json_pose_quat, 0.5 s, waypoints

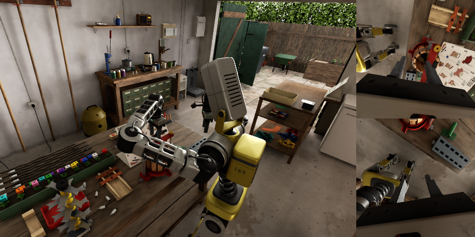R 210 -154 1157, 2 1 -100, 56 -83 1, 50. L 403 70 1149, 0 0 -100, 98 -20 0, 50. Base. Camera -132 730 1743, 45 -74 -50, -84 -54 6
{"right": {"position": [0.210, -0.154, 1.157], "rotation": [0.000, -0.957, -0.291, -0.009], "gripper": 0.050}, "left": {"position": [0.403, 0.070, 1.149], "rotation": [0.001, -0.774, -0.633, -0.001], "gripper": 0.050}, "base": [0.000, 0.000, 0.000]}

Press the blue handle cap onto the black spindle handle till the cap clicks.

{"done": true}
